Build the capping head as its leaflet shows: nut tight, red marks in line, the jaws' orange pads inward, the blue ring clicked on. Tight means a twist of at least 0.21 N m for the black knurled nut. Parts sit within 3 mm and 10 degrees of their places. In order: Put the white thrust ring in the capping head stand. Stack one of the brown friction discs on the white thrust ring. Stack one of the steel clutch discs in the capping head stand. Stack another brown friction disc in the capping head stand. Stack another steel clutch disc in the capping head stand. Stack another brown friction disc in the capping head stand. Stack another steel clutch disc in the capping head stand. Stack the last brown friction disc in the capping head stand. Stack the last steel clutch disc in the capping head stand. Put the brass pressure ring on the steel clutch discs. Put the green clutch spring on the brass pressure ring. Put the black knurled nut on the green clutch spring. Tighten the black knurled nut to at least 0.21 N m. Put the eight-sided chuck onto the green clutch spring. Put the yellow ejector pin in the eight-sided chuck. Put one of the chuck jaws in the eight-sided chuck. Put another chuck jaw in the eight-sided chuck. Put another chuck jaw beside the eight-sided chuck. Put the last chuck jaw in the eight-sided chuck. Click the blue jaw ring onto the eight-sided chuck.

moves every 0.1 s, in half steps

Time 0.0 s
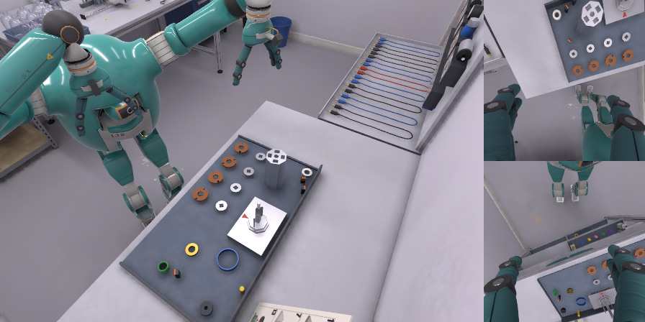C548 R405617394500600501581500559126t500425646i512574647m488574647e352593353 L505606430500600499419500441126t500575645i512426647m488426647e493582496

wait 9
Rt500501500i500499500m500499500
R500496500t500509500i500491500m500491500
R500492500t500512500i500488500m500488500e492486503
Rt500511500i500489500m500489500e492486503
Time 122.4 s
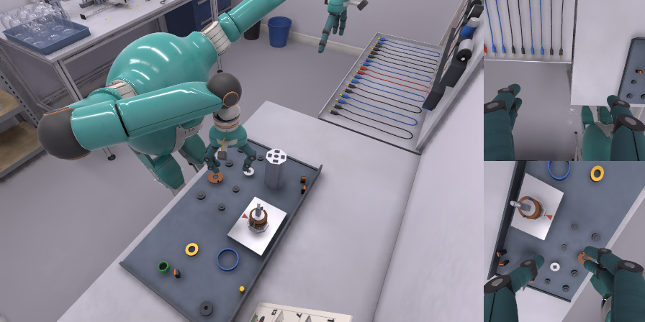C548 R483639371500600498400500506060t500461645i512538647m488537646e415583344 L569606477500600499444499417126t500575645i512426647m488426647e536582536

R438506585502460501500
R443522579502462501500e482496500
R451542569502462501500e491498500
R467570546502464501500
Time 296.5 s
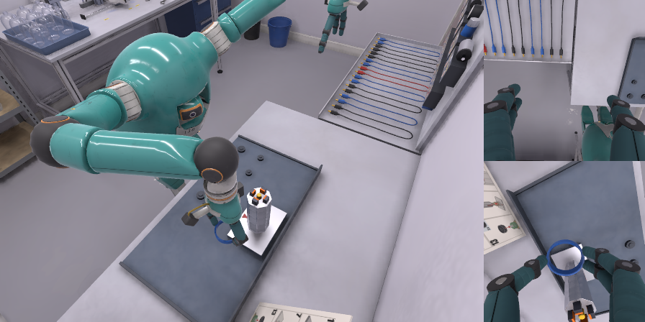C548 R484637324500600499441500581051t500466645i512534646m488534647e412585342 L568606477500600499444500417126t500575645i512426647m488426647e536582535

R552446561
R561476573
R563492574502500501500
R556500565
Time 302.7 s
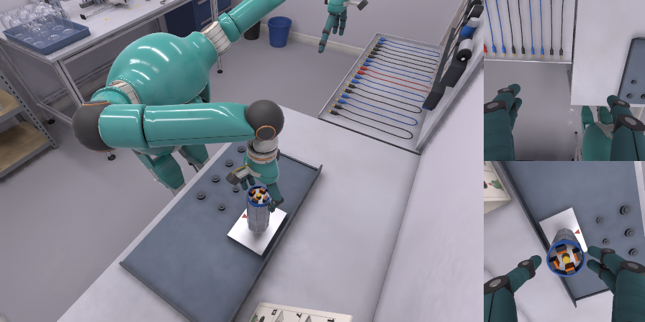C548 R503638345499600500441499581069t500456645i512543647m488543647e429583348 L569606477500600499444500417126t500575645i512426647m488426647e536582536

R500490500
R500476500
R500456500
R494440499
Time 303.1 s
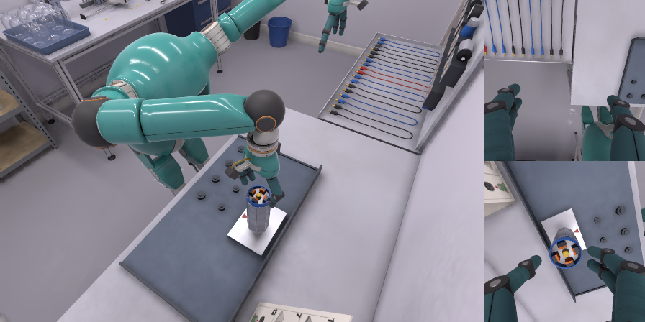C548 R502631344499600500441499581070t500456645i512543647m488543647e429581348 L569606477500600499444500417126t500575645i512426647m488426647e536582536

R478434500
R458436498
R435456495
R421478495
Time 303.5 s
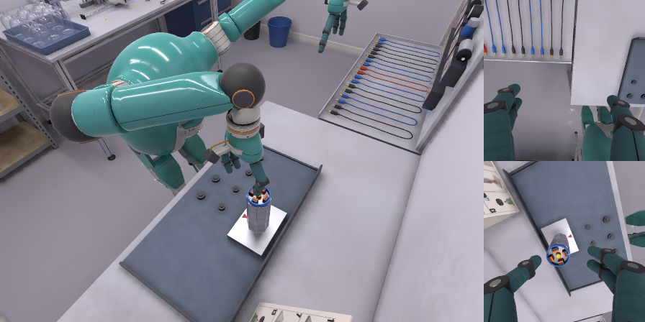C548 R492619344499600500441499581070t500456645i512543647m488543647e421577348 L569606478500600499444499417126t500575645i512426647m488426647e536582536

R423490496500500500500e426498486
R432492496
R449494498
R470498498
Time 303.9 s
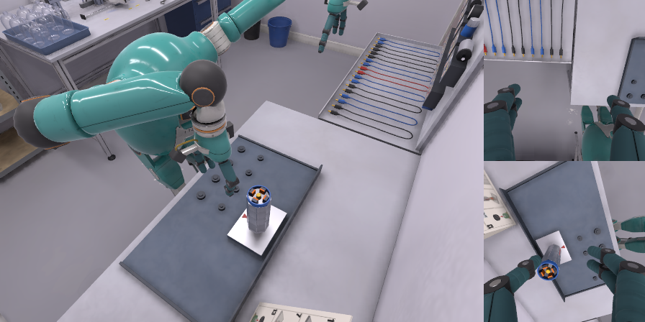C548 R478618343499600500441500580070t500456645i512543647m488543647e407578346 L568606477500600499444499417126t500575645i512426647m488426647e536582536

R488498498
hold
hold
hold
R500502500
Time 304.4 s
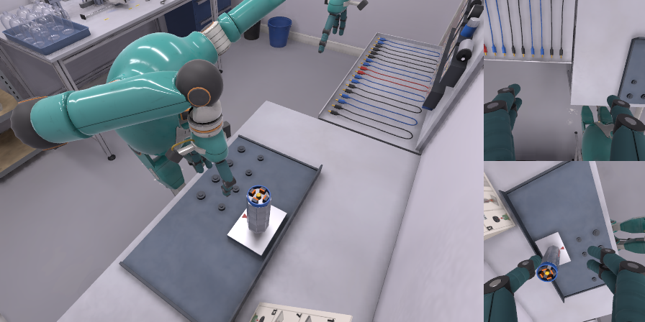C548 R478618343499600500441499581070t500456645i512543647m488543647e406578345 L569606477500600499444500417126t500575645i512426647m488426647e536582536

hold
hold
hold
hold
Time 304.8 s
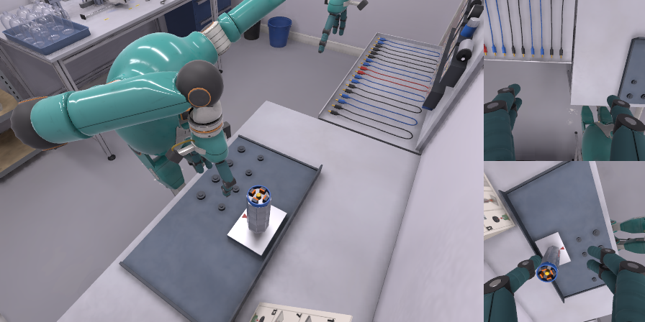C548 R478618343499600500441499581070t500456645i512543647m488543647e406578345 L569606477500600499444500417126t500575645i512426647m488426647e536582536

hold
hold
hold
hold
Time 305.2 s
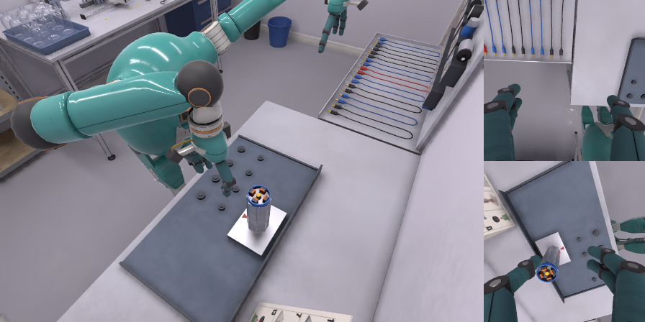C548 R478618343499600500441499581070t500456645i512543647m488543647e406578345 L569606477500600499444500417126t500575645i512426647m488426647e536582536

done
